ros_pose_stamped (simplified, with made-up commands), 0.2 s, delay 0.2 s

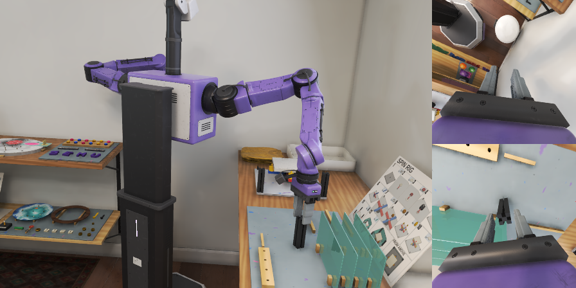R -71 -621 117, 0 0 -100, 62 79 0, 43. L 393 351 293, 0 0 -100, 71 71 0, 33. Base. Camera -1137 -930 666, 82 49 -29, 53 -85 5
right_pose: {position: {x: -0.0712, y: -0.6213, z: 0.1169}, orientation: {x: 0.328, y: 0.945, z: 0.000, w: 0.001}}
right_gripper: {position: 0.0425}
left_pose: {position: {x: 0.3927, y: 0.3507, z: 0.2928}, orientation: {x: -0.383, y: -0.924, z: -0.002, w: 0.000}}
left_gripper: {position: 0.0333}
base: {forward: 0.0000, left: 0.0000, turn_left: 0.000}

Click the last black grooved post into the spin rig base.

right_pose: {position: {x: -0.0703, y: -0.6211, z: 0.1027}, orientation: {x: 0.328, y: 0.945, z: -0.001, w: 0.001}}
